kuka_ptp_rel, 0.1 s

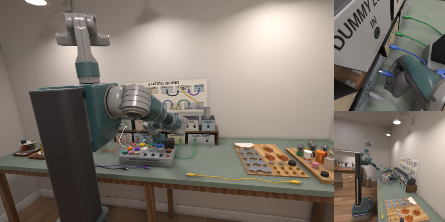R joints 56 21 -76 73 29 -79 160, 663 -71 28, 51 35 -79, 3 -92 -39, 2, tips 17 34 106, 18 58 108, 6 45 63, -10 43 56, -22 42 51. Torso joints 771. Base. Camera -463 -386 529, 96 20 -21, 19 -98 -6

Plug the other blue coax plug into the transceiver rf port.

PTP_REL {A1 0.06, A2 -0.15, A3 0.04, A4 -0.29, A5 0.04, A6 0.07, A7 -0.14}
GRIP(0.0)
SET_thumb({thumb_x 0.4, thumb_y 2.6, thumb_z -2.1})
SET_index({index_x 0.5, index_y -2.5, index_z -2.4})
